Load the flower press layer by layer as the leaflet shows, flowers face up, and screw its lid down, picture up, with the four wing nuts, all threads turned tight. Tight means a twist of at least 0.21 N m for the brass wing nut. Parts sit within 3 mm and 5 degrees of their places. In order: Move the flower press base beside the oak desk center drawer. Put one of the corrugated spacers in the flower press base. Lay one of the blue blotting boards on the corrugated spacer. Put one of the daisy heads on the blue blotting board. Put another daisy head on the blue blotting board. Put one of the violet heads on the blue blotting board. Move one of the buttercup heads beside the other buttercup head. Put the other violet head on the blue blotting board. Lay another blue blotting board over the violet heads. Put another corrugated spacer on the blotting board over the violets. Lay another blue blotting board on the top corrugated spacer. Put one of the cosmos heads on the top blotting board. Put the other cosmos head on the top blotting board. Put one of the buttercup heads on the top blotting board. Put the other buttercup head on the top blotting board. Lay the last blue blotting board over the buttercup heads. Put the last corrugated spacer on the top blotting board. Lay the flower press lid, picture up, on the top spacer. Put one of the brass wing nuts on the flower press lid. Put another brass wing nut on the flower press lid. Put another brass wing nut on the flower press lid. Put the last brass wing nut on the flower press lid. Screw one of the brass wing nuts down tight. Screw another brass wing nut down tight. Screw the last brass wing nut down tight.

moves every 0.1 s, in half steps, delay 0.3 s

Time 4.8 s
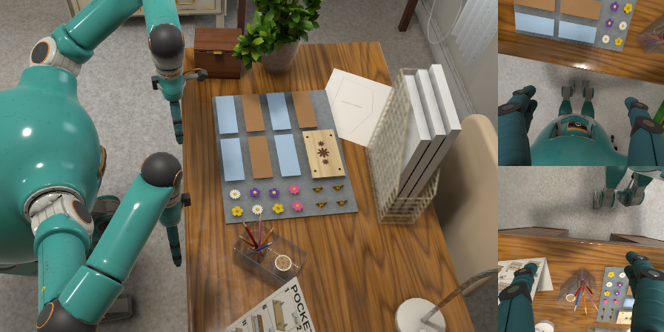C556 R465751375500600500476500597126t500425646i512574647m488574647e431712312 L462740447501600500523500403126t500575645i512426647m488426647e441699517

hold
R500494500e494490502 L500494500e507506500
R500480500e481464504 L499478498e518508497
R497462499501500497500e467436508 L497462499501500497500e521502495
R497448499e457418512 L497450499e516490491
R498442501e455412519 L497444499e512482489
R500450500e460418520 L500450500e508480490
R502458499e466424518 L503458501e505480494
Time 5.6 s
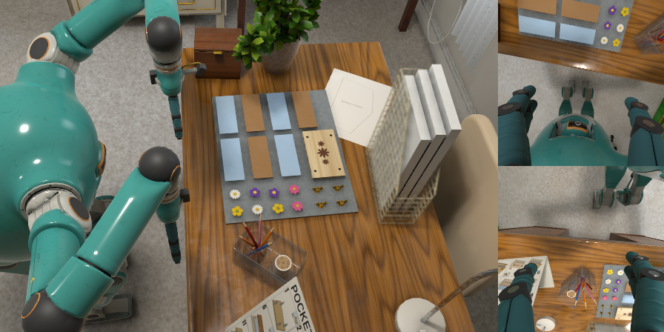C556 R464745375501600500476500597126t500425646i512574647m488574647e427705313 L461734447502600500523499403126t500575645i512426647m488426647e444699517

R503468501e470424520 L502470499e505482494
R503484501498500501500e474432523 L503486501499500503500e506494498
R503500501e484462516 L503500501e507506500
Re495490506 L503504501e506508498
hold
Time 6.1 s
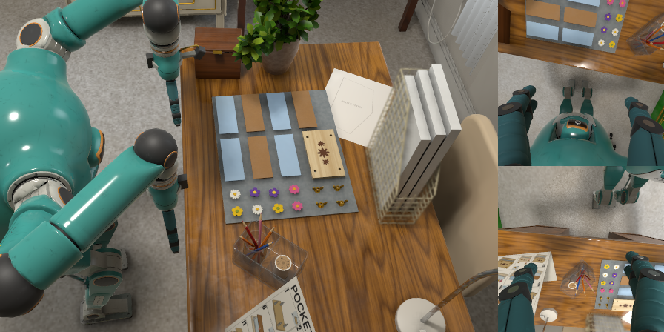C556 R465733375500600500477500597126t500425646i512574647m488574647e416682318 L461722447502600500523499403126t500575645i512426647m488426647e446694515

hold
hold
L488502511500502500500t500492500i500509500m500509500e490490514
L473508524500504500500t500488500i500512500m500512500e476480539
L455512541500508500500t500489500i500511500m500511500e459468557
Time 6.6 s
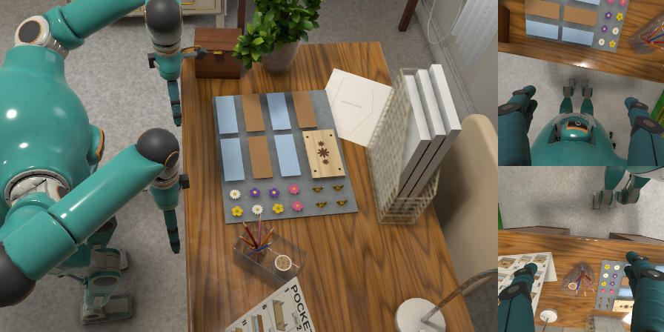C556 R465734375500600499477501597126t500425646i512574647m488574647e415677320 L462723447501600500523500403126t500575645i512426647m488426647e447695514

L438518555500510500500t500491500i500511500m500511500e445466572
L425522567500514500500t500493500i500511500m500511500e444484580
L415526574501518502500t500494500i500511500m500511500e447506585
L412526577499520503500t500494500i500511500m500511500e446518584
L414526576499520503500t500494500i500511500m500511500e439520581
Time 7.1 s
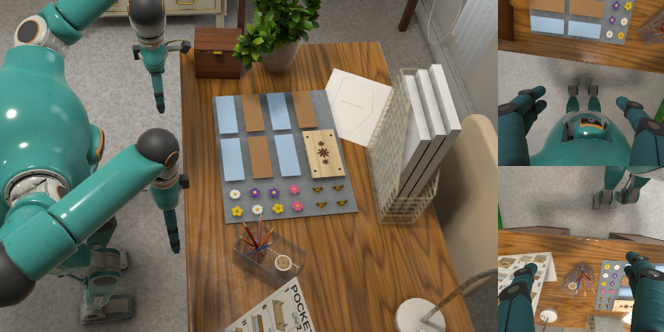C556 R465734375500600499477500597126t500425646i512574647m488574647e415677320 L451727457501600500517500401101t500560646i512442647m488442647e439689526

L423522568501516502500t500493500i500511500m500511500
L437518556501512502500t500492500i500511500m500511500
L456512538501508502500t500491500i500512500m500512500
L473508524t500491500i500512500m500512500
L488504511501502502500t500491500i500512500m500512500
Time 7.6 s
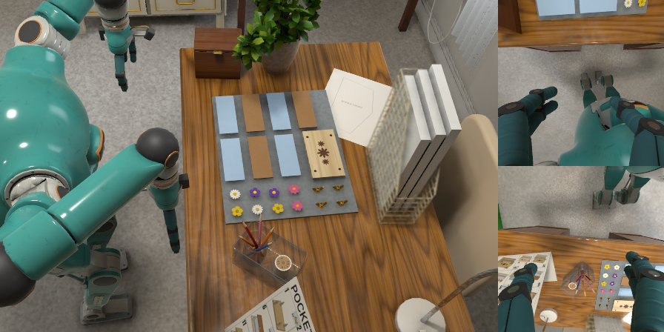C556 R465734375500600500477500597126t500425646i512574647m488574647e415678320 L429733476501600500500500400075t500551646i512459647m488459647e423692547

Lt500490500i500513500m500513500
L500500500t500488499i500513499m500513499
Lt500488499i500506499m500506499
Lt500487500i500506500m500506500
Lt500488500 B501499502
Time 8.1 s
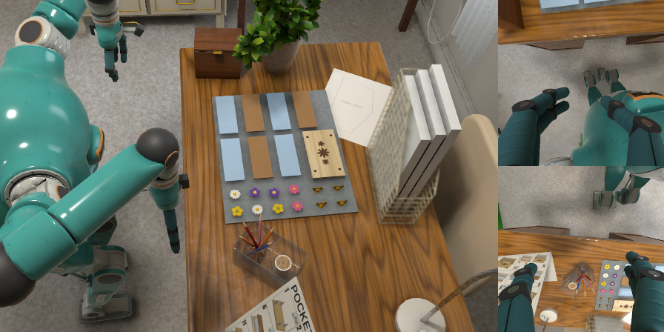C556 R465734375500600499477501597126t500425646i512574647m488574647e414678320 L424735481501600500497500400042t500536646i512477647m488477647e416694553

Lt500493500i500501500m500501500 B503497510
Lt500489496i500510497m500510497 B507494524
Lt500496500i500501500m500501500 B512490538
Lt500492497i500507498m500507498 B517486551
Lt500502502i500496501m500496501 B521484560
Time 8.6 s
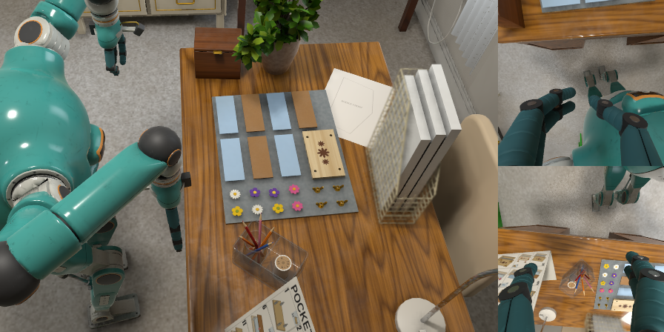C556 R467734376500600499475501597126t500425646i512574647m488574647e416677320 L423735481500600500499500400018t500520645i512484647m488484647e416694553

Lt500502502i500497501m500497501 B523482567
Lt500503502 B524482572
B525481575
B524481574
B523482570
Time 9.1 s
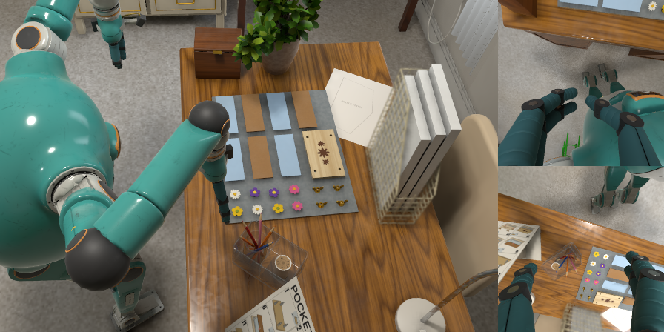C556 R488734393500600499455501589126t500425646i512574647m488574647e448677327 L424735486500600500520500402013t500516645i512486646m488486646e402694555

B521484562
B517486553
B513489542
B509493529
B505496515
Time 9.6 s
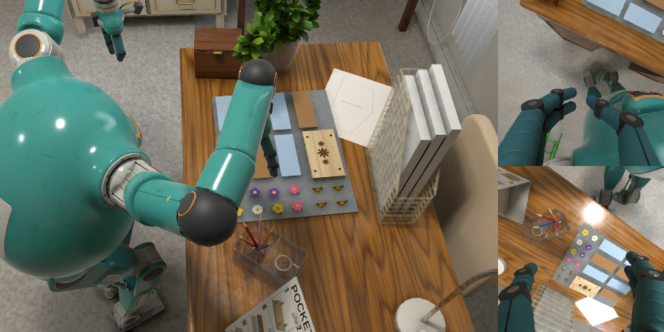C556 R509734419500600499433501575126t500425646i512574647m488574647e487677345 L422735493500600500545500411013t500516646i512486647m488486647e383694553

hold
hold
hold
hold
hold
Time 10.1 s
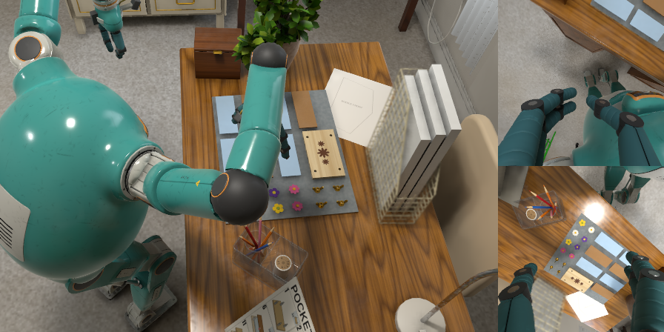C556 R513734427500600499428501569126t500425646i512574647m488574647e500677354 L421735495500600500551500414013t500516646i512486647m488486647e376694551

R510506486498498501500t500505500i500495500m500495500e518522488
R519514468497496499500t500512500i500488500m500488500e526540475
R534524447496492498500t500511500i500489500m500489500e519548460
R546532429492488496500t500510499i500490499m500490499e497538453
R553538412488482496500t500507500i500489500m500489500e471522452
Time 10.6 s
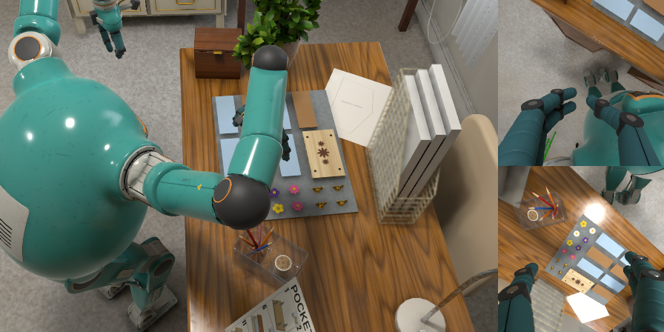C556 R513734426500600499428501569126t500426646i512572647m488572647e501679353 L421735495500600500551500414013t500516646i512486647m488486647e376694551

R560542400485480496500t500506500i500489500m500489500e455508456
R565544397485478496500t500505500i500488500m500488500e452502465
R565546397483476497500t500506500i500489500m500489500e466512468
R564546395482474498500t500507500i500489500m500489500e475514474
R565544397481474496500t500508500i500488500m500488500e476504483
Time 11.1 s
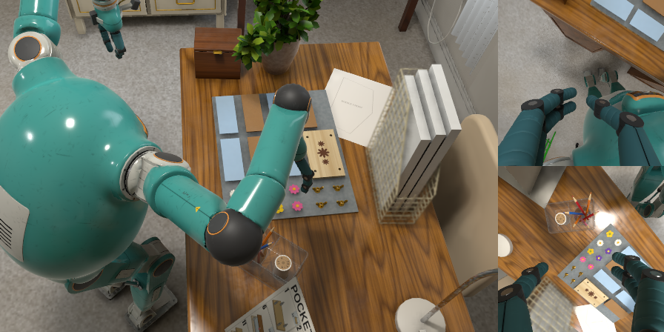C556 R528744404503600491418508557092t500443646i512552647m488552647e498688341 L421735494500600500551500414013t500516646i512486647m488486647e376694551

R565544397479474498500t500509500i500488500m500488500e480498492
R564544395477472499500t500509500i500488500m500488500e486496497
R564544395478472500500t500509500i500489500m500489500e494498499
R565544394478472500500t500509500i500495500m500495500e503498501
R567544396477472501500t500512500i500496500m500496500e511502505
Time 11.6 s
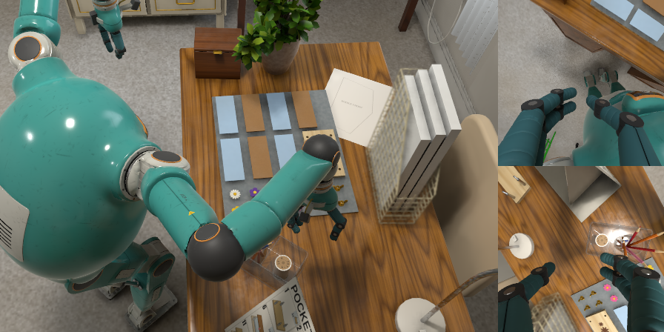C556 R545757377508597477407515534063t500454646i512534647m488534647e491690335 L421735494500600500551500414013t500516646i512486647m488486647e376694551

R565544397477472501500t500512500e517504507
R563544398478472503500t500504499i500495499m500495499e522508507
R564542395478474503500t500513496i500488497m500488497e530508511
R564544395476474504500t500505499i500497499m500497499e536508517
R567544396477476506500t500512497i500494498m500494498
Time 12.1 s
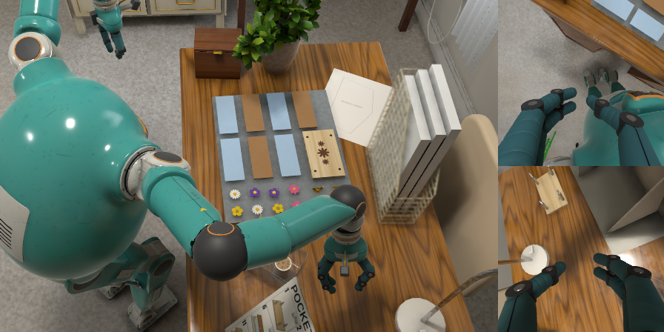C556 R562769349513591462402517506038t500470646i512526647m488526647e493690336 L421735494500600500551500414013t500516646i512486647m488486647e376695552

R565542397479478505500t500497502i500506502m500506502
R565542397479478505500
R565542394480480506500
R565542397482482505500i500503500
R557536410485484503500m500501500
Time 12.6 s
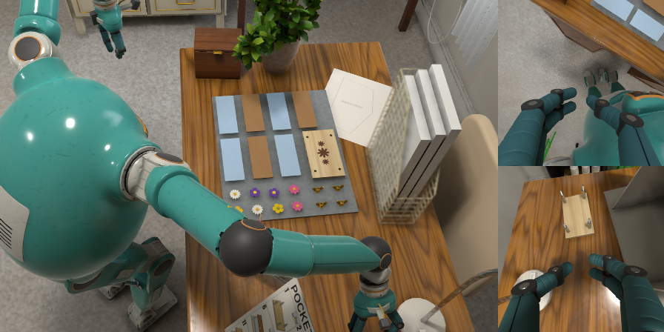C556 R580782322518584448402509482026t500478644i512521646m488521646e504695340 L421735494500600500551500414013t500516646i512486647m488486647e376694551

R549530423488488504500
R535520445491492501500
R524512464494494499500
R512502482
hold
